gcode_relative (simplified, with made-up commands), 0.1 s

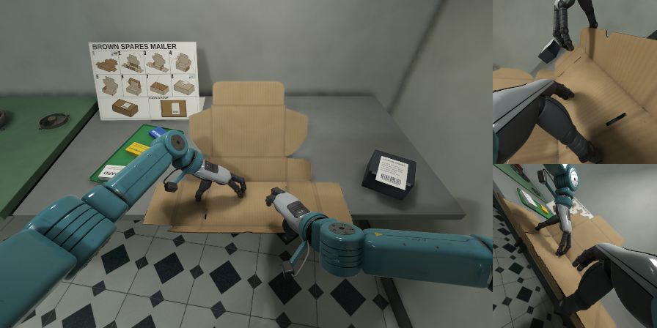R 474 -81 863, 34 11 -93, 86 37 36, 75, tips 16 0 124, 21 89 126, 4 90 125. L 582 77 811, 1 -2 -100, -13 99 -2, 96, tips 17 18 120, 21 -107 123, 2 -115 121. Base. Head 0 45. Camera 142 -1 1379, 71 0 -70, 0 -100 0

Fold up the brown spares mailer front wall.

T1 G91 G1 X14.5 Y0.5 Z2.4 A-0.9 B4.4 C-0.1 S58.9
T2 M100 (thumb) 0.9 2.3 -0.7
